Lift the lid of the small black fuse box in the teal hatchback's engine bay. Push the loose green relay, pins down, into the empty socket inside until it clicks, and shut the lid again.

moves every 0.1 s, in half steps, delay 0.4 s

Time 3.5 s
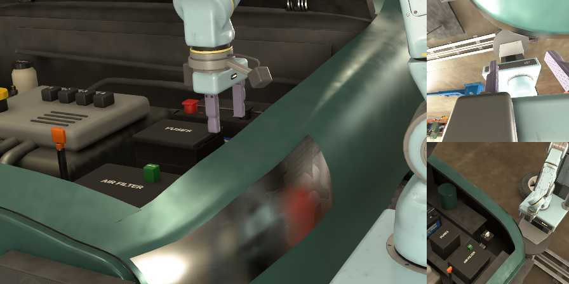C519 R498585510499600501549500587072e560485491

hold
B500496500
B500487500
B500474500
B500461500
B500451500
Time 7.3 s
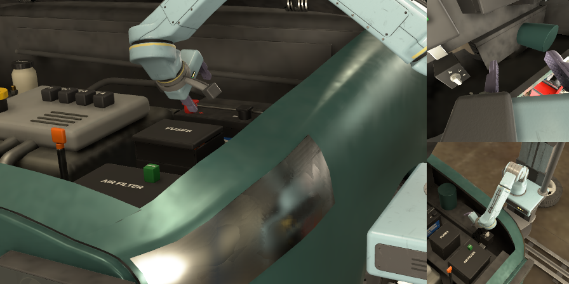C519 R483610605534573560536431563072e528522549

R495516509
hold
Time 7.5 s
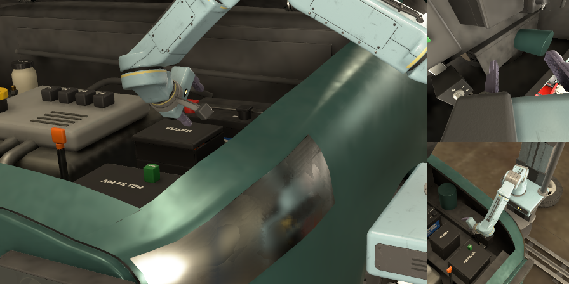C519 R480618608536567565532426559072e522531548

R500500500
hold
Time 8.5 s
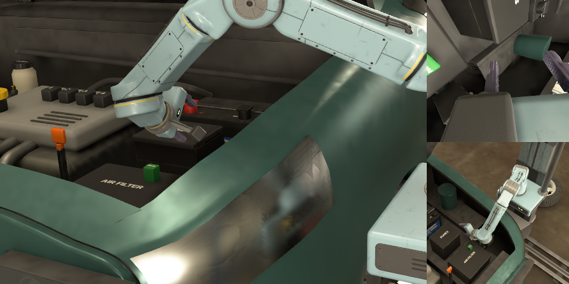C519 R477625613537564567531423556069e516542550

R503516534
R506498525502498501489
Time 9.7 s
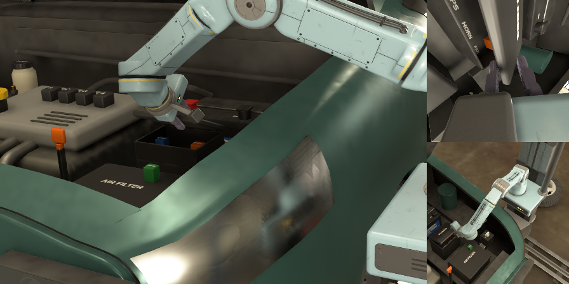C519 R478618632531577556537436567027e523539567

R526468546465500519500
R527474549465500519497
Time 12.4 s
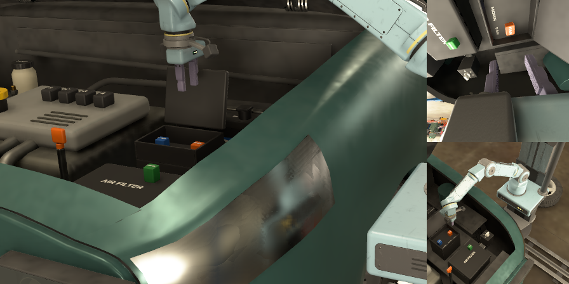C519 R477605629500600500549500587042e542529588

R457550423
R460546430
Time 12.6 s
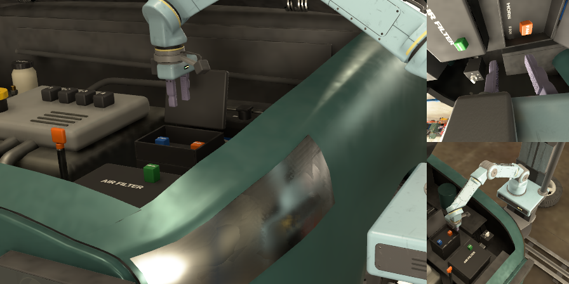C519 R472611620500600500549500587042e538531584

R471534448
R482520468
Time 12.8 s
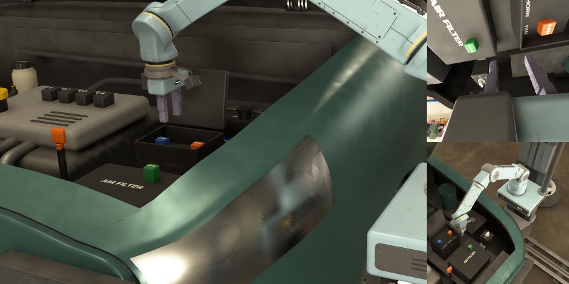C519 R467617611500600500549500587042e534533581

R492510486
hold
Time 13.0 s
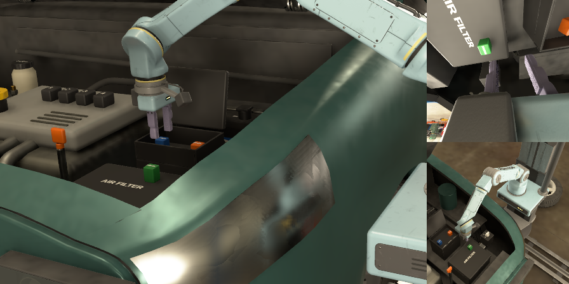C519 R462622602500600500549500587042e530536577

R500500500
hold
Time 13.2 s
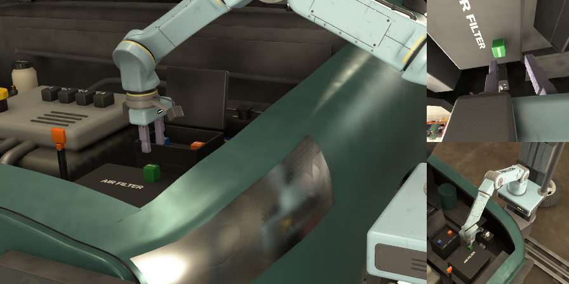C519 R459626597500600500549500587042e528537575

R500502500
R500516500
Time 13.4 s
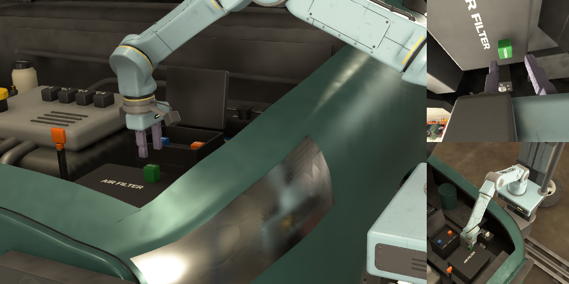C519 R458627596500600500549500587042e527538575

R502534501500500500495
R502542501
R503540502500500500492
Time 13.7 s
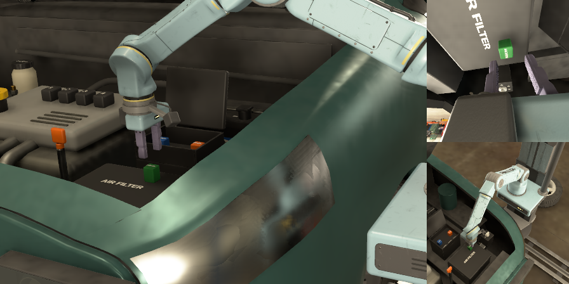C519 R458627596500600500549500587042e527538575

R502532504
R501524503
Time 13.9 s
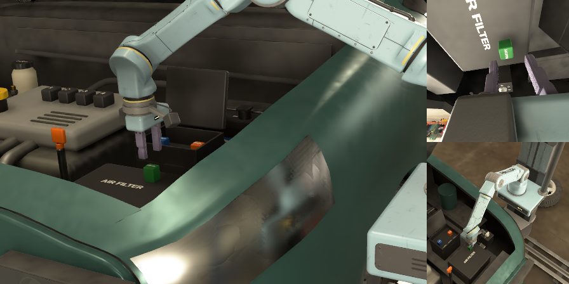C519 R458629596500600500549500587042e527539575

R500514500
R500504500
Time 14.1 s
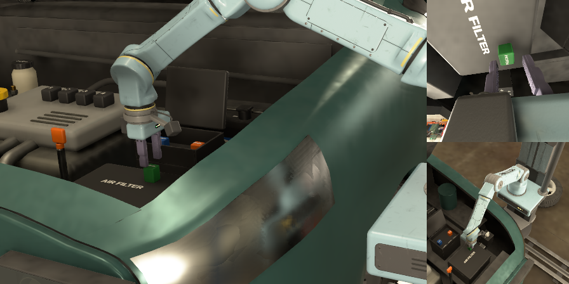C519 R459634596500600500549500587035e526542576

hold
R500498500500502500466
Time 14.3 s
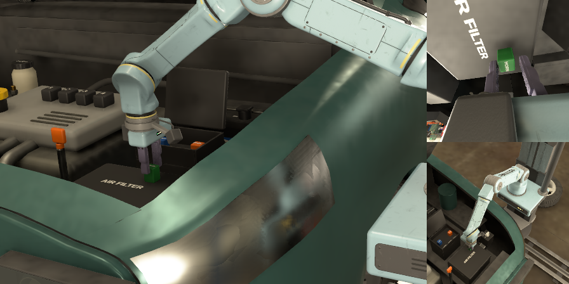C519 R459637597500600500549500587034e525543576

hold
R500500500500500500500
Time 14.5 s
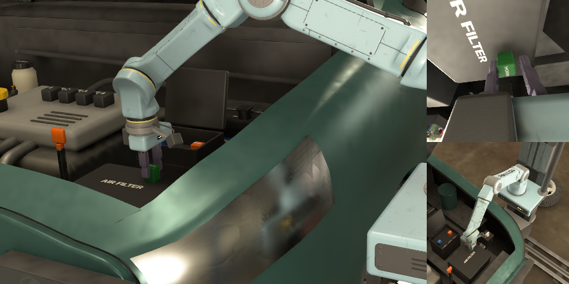C519 R459638597500600500549500587034e525544576

hold
hold
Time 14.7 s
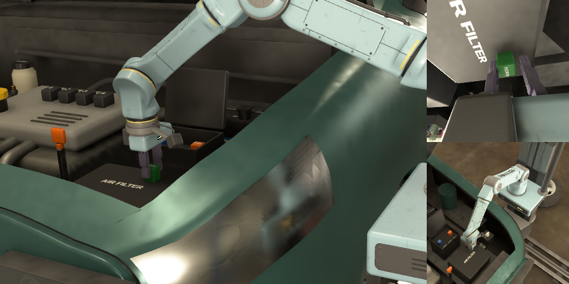C519 R459638597500600500549500587032e525544576

hold
hold
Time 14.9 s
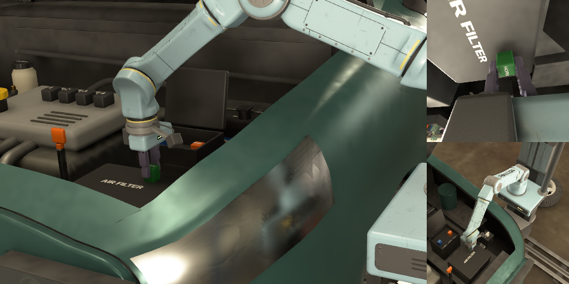C519 R459638597500600500549500587025e525543576

hold
R501478503
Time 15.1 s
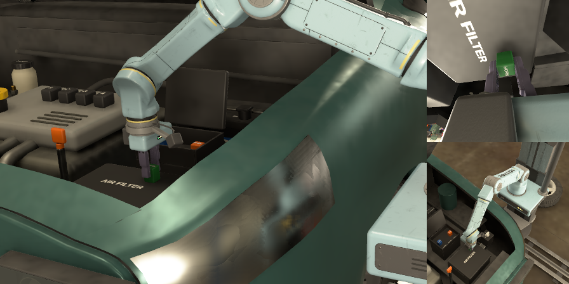C519 R459638597500600500549500587024e525543576

R504454509
R513442533
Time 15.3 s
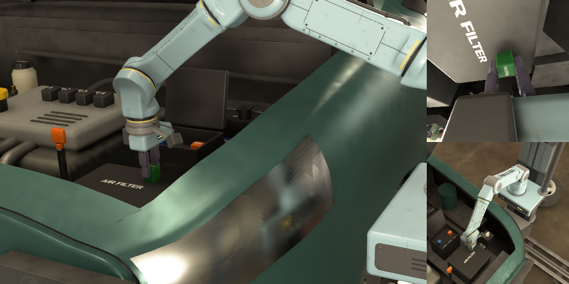C519 R459638597500600500549500587024e525543576

R521446559
R530460583
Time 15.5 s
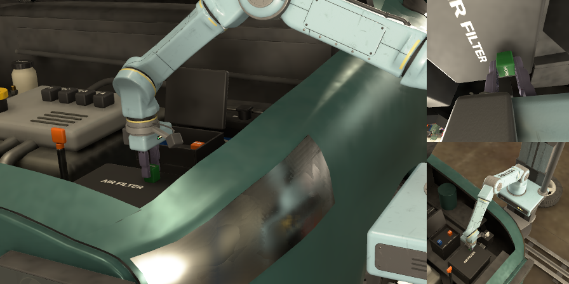C519 R459636597500600500549500587024e525542576

R534478595
R536494600
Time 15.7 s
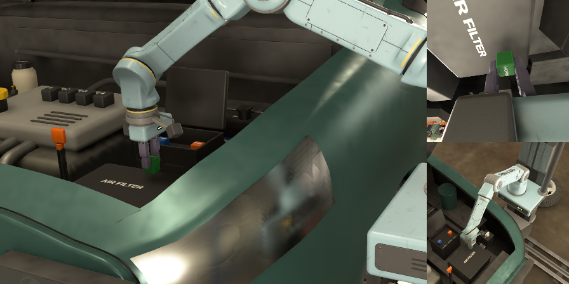C519 R460630600500600500549500587024e528539577

R536504600
R535512593
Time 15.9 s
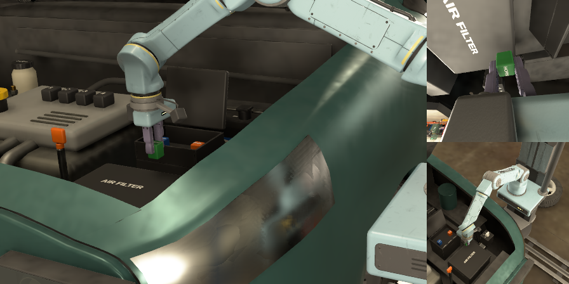C519 R464625611500600500549500587024e531538581

R533516582
R525512564
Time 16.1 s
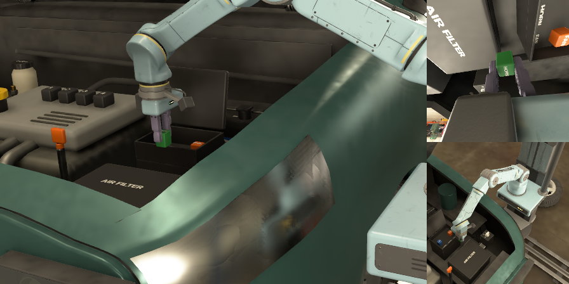C519 R468624622500600500549500587024e533539586

R517508542
R508504518
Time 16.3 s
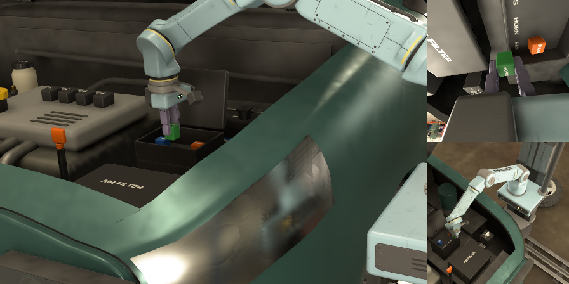C519 R471625630500600500549500587024e536542591

hold
hold
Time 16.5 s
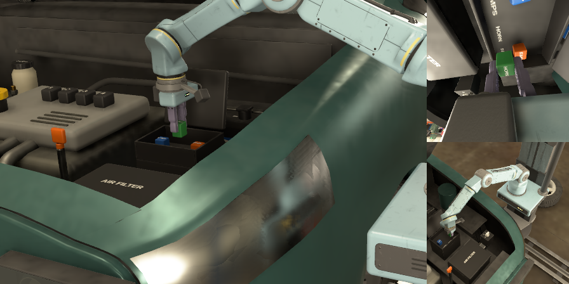C519 R474627637500600500549500587024e537545595

R500500500
R498502503
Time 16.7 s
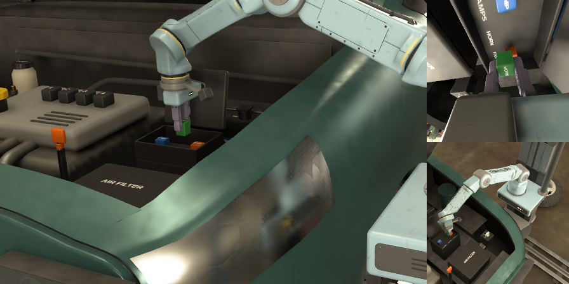C519 R475627640500600500549500587024e537547596

R490514513
R484528523
R485544521
